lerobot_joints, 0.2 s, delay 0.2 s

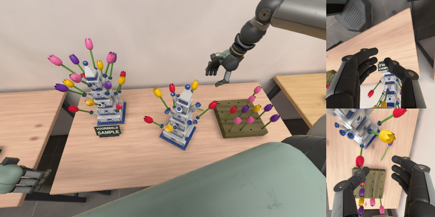R joints 121 71 -125 100 -70 16 122, 517 -419 353, 13 22 -97, 99 -7 12, 50, tips 0 -34 145, 23 33 146, 0 33 147, -23 33 147. L joints 101 94 -112 131 -69 0 -9, 349 364 275, 10 -25 -96, 71 70 -11, 14, tips 0 16 145, 23 -15 146, 0 -15 147, -23 -15 147. Torso joints 854. Base. Head -19 55. Camera 121 -23 829, 54 -18 -82, -32 -95 0
{"right_j1.pos": 121.0, "right_j2.pos": 71.4, "right_j3.pos": -125.1, "right_j4.pos": 99.6, "right_j5.pos": -69.9, "right_j6.pos": 16.3, "right_j7.pos": 121.7, "right_grip.pos": 39, "right_thumb_x.pos": 0.0, "right_thumb_y.pos": -34.5, "right_thumb_z.pos": 144.9, "right_index_x.pos": 23.0, "right_index_y.pos": 32.9, "right_index_z.pos": 146.4, "right_middle_x.pos": 0.0, "right_middle_y.pos": 32.9, "right_middle_z.pos": 146.9, "right_ring_x.pos": -23.0, "right_ring_y.pos": 32.7, "right_ring_z.pos": 146.6, "left_j1.pos": 101.0, "left_j2.pos": 94.3, "left_j3.pos": -112.1, "left_j4.pos": 130.9, "left_j5.pos": -68.8, "left_j6.pos": 0.3, "left_j7.pos": -9.5, "left_grip.pos": 11, "left_thumb_x.pos": 0.0, "left_thumb_y.pos": 16.5, "left_thumb_z.pos": 145.0, "left_index_x.pos": 23.0, "left_index_y.pos": -14.6, "left_index_z.pos": 146.3, "left_middle_x.pos": 0.0, "left_middle_y.pos": -14.8, "left_middle_z.pos": 146.6, "left_ring_x.pos": -23.0, "left_ring_y.pos": -15.3, "left_ring_z.pos": 146.7, "t1.pos": 853.9, "forward.pos": 0.0, "left.pos": 0.0, "turn_left.pos": 0.0, "pan.pos": -18.9, "tilt.pos": 55.4}

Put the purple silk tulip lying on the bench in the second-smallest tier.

{"right_j1.pos": 117.6, "right_j2.pos": 72.4, "right_j3.pos": -124.2, "right_j4.pos": 90.8, "right_j5.pos": -69.8, "right_j6.pos": 19.2, "right_j7.pos": 129.6, "right_grip.pos": 40, "right_thumb_x.pos": 0.0, "right_thumb_y.pos": -34.9, "right_thumb_z.pos": 145.0, "right_index_x.pos": 23.0, "right_index_y.pos": 32.6, "right_index_z.pos": 146.5, "right_middle_x.pos": 0.0, "right_middle_y.pos": 33.3, "right_middle_z.pos": 147.0, "right_ring_x.pos": -23.0, "right_ring_y.pos": 32.5, "right_ring_z.pos": 146.7, "left_j1.pos": 101.0, "left_j2.pos": 94.3, "left_j3.pos": -112.1, "left_j4.pos": 130.9, "left_j5.pos": -68.8, "left_j6.pos": 0.3, "left_j7.pos": -9.5, "left_grip.pos": 11, "left_thumb_x.pos": 0.0, "left_thumb_y.pos": 16.8, "left_thumb_z.pos": 144.6, "left_index_x.pos": 23.0, "left_index_y.pos": -14.8, "left_index_z.pos": 146.3, "left_middle_x.pos": 0.0, "left_middle_y.pos": -15.4, "left_middle_z.pos": 146.4, "left_ring_x.pos": -23.0, "left_ring_y.pos": -15.4, "left_ring_z.pos": 146.7, "t1.pos": 853.9, "forward.pos": 0.0, "left.pos": 0.0, "turn_left.pos": 0.0, "pan.pos": -18.9, "tilt.pos": 55.4}
